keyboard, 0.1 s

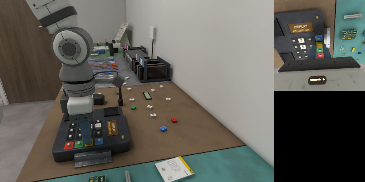R -128 279 359, 0 100 0, 21 0 -98, 23. Base. Camera 339, 0 40 92, 100 0 0

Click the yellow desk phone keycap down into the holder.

> a1 w7
